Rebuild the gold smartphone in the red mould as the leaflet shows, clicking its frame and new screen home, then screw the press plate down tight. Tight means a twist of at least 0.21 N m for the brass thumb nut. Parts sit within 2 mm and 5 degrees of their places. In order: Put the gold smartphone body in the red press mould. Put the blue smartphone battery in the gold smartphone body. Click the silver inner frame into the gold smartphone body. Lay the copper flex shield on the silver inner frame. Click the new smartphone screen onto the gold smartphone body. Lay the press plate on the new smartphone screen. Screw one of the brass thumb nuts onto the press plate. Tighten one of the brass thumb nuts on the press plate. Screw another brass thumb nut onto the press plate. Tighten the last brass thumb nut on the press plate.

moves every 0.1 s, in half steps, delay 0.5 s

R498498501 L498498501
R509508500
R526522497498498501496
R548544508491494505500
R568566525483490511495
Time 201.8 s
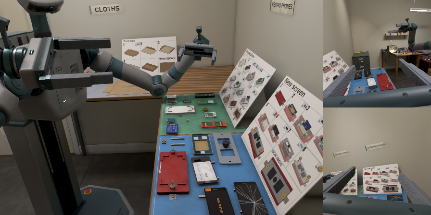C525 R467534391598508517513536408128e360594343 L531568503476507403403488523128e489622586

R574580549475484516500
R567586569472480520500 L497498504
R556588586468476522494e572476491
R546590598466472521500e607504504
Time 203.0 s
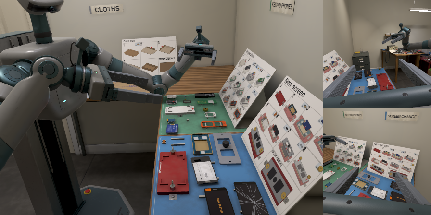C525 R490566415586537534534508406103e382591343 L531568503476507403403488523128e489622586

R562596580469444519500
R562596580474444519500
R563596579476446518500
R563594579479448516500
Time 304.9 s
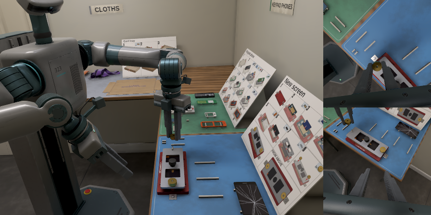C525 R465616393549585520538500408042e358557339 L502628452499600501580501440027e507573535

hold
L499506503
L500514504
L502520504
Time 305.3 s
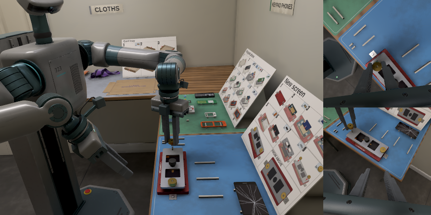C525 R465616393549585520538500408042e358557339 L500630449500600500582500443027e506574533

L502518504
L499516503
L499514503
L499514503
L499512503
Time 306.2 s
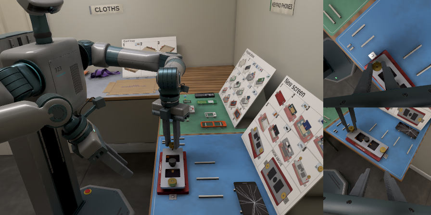C525 R465616393549585520538500408042e358557339 L501635449500600500582500443027e506577533

L498504501500546500500
L499504503500592500500
L499504503499628498500
L499504503499642498500
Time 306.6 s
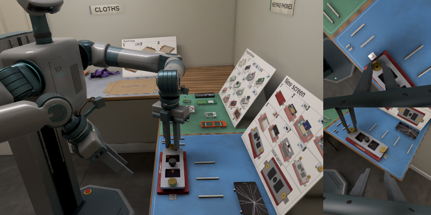C525 R465616393549585520538500408042e358557339 L501636449500600500582500443027e506578533

L501504502500646500500
L500504500500648500500
L500504500500646500500
L500504500500646500500
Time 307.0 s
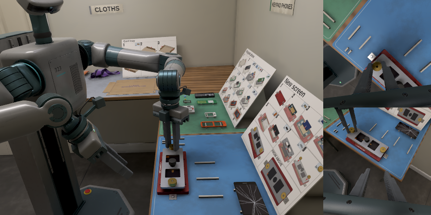C525 R465616393549585520538500408042e358557339 L501636449500600500562500421026e506577533

L500504500500648500500
L500504500500648500500
L499504498500648500500
L499504498500646500500
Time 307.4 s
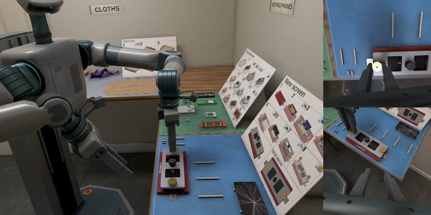C525 R465616393549585520538500408042e358557339 L500636449500600500495500400026e506575534

L499504498498646501500
L499504498498648501500
L499504498498648501500
L497504499498648501500
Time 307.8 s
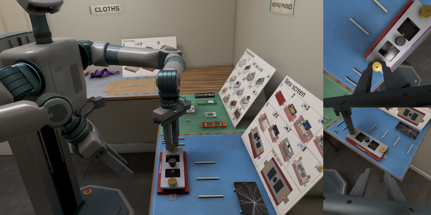C525 R465616393549585520538500408042e358557339 L501636449500600501422501437026e506572534

L497504499498648501500
L496504497498648501500
L497504499500648500500
L497504499500646500500
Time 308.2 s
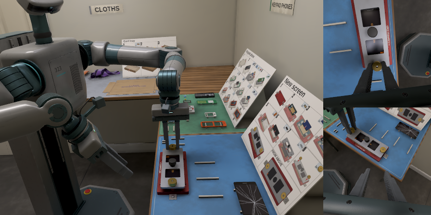C525 R465616393549585520538500408042e358557339 L501637449500600501403500525026e506570534

L497504499500646500500
L496504500500646500500
L496504500500648500500
L496504500501648502500
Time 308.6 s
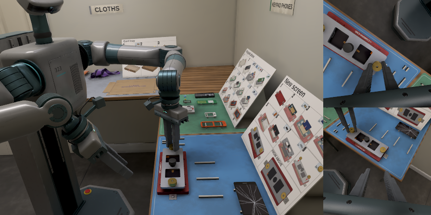C525 R465616393549585520538500408042e358557339 L501637449500600500445500583026e507569534

L496504500501648502500
L496504502500640500500
L496504502500602500500
hold
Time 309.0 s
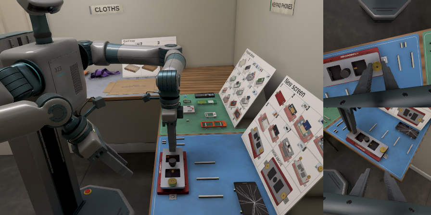C525 R465616393549585520538500408042e358557339 L501637449501600500524500597026e507568534

hold
hold
hold
L496504502500502500500
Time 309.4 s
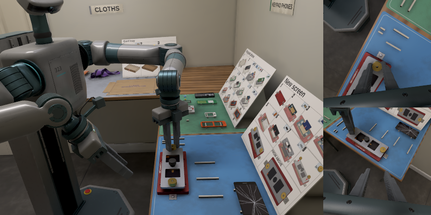C525 R465616393549585520538500408042e358557339 L501637449500600500592500540026e507567534

hold
hold
L496504502500454500514
L496504502500408500500
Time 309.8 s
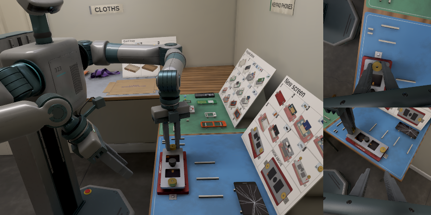C525 R465616393549585520538500408042e358557339 L501637449500600500597500525026e507567534

L498502501500372500500
L499498503500360500500
L499496503500356500500
L499498503500354500500
L499498503500354500500
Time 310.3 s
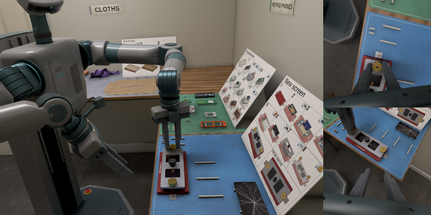C525 R465616393549585520538500408042e358557339 L501637449500600500593500536041e507567534

L499498503500354500500
L498498501499354498500
L498498501499354498500
L496498502497354499500
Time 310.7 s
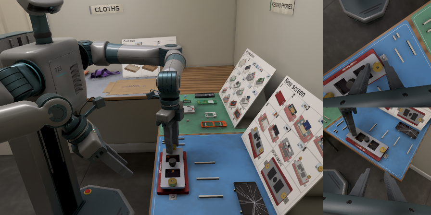C525 R465616393549585520538500408042e358557339 L501637449500600500540500592040e507568534

L497498504497354499500
L499498503498354501500
L499498503500356500500
L499498503500356500500
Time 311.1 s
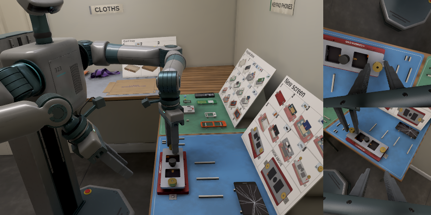C525 R465616393549585520538500408042e358557339 L501637449500600501449500586040e506569533

L499498503500354500500
L499498503499354498500
L499498503499354498500
L498500501500354500500
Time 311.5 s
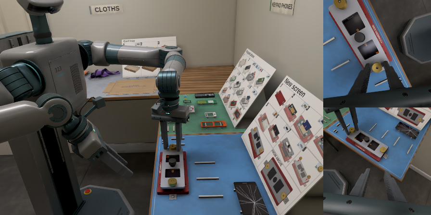C525 R465616393549585520538500408042e358557339 L501637449500600500405500530040e507570534

L498500501500354500500
L498498501500354500500
L499498503499356498500
L499498503499356498500
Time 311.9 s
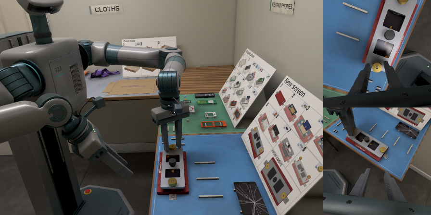C525 R465616393549585520538500408042e358557339 L501637449500600500414500450040e506572534

L497498504499354498500
L497498504500354500500
L496498502500362500500e495522496
L498498501500402500500
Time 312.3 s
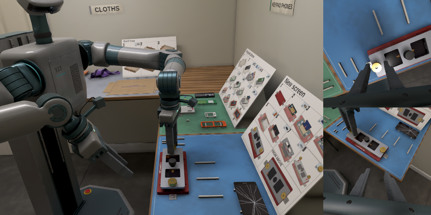C525 R465616393549585520538500408042e358557339 L501637449500600500490500401040e506574533

L498498501500454500477
L499498503500528500500
L499498503500586500500
L499498503500624500500
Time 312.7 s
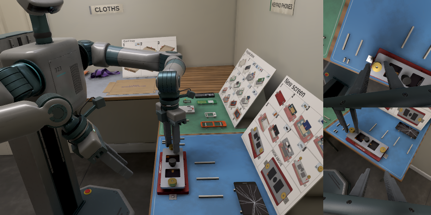C525 R465616393549585520538500408042e358557339 L501637449500600500558500419040e506576534

L501498502500640500500
L501498502500644500500
L501498502500646500500
L500498500500646500500
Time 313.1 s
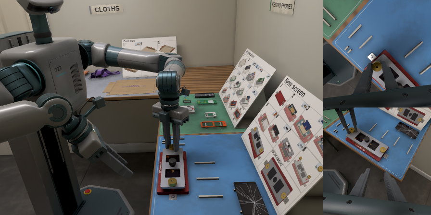C525 R465616393549585520538500408042e358557339 L501637449500600500573500432027e506578533

L500498500500646500500
L500498500500644500500
L502498499500644500500
L501498497500646500500
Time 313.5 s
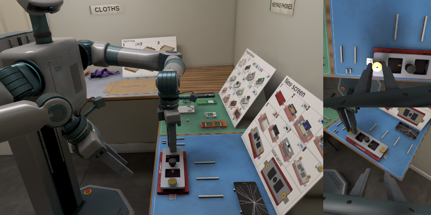C525 R465616393549585520538500408042e358557339 L500637449500600500493500400027e506575534

L499498498500646500500
L499498498498646501500
L497500499498646501500
L497498499498646501500
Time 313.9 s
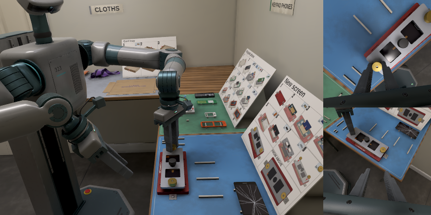C525 R465616393549585520538500408042e358557339 L501637449500600501422500437027e506573534

L497498499498646501500
L497498499498646501500
L497498499500646500500
L497498499500646500500
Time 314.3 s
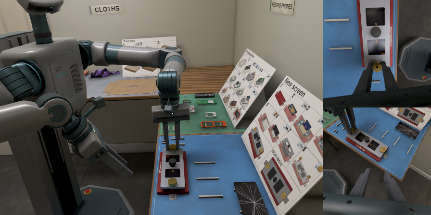C525 R465616393549585520538500408042e358557339 L501637449500600501400500506026e506571534

L497498499500646500500
L497498499501644502500
L497498499501644502500
L497498499500646500500
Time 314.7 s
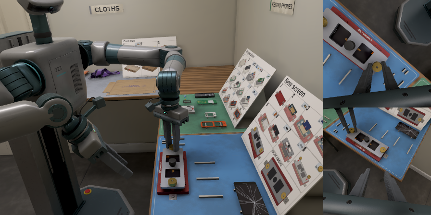C525 R465616393549585520538500408042e358557339 L501637449501600500437500578026e507570534

L497498499500646500500
L497498499500646500500
L498498501500638500500
L498498501500600500500
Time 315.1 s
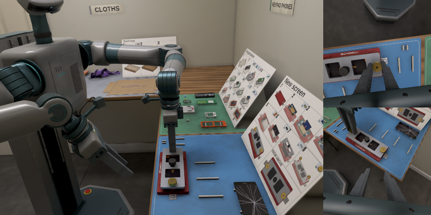C525 R465616393549585520538500408042e358557339 L501637449500600500515500599026e507569534

hold
hold
L498498501500506500500
hold
